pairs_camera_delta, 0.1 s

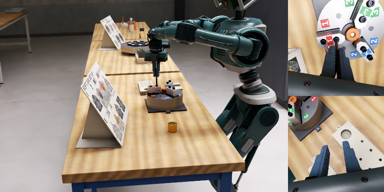R 77 -227 2198, -24 92 -30, -91 -10 41, 26. L 64 -112 1935, 3 95 31, 95 7 -30, 6. Base. Camera 692, -2 -95 -32

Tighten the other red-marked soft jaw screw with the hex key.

R: position x=+0 y=+0 z=+0 | L: position x=-2 y=-1 z=+2 rotation rx=+1.4 ry=+27.9 rz=+9.4 grip=-6 | base forward=+0 left=+0 turn_left=+0.0
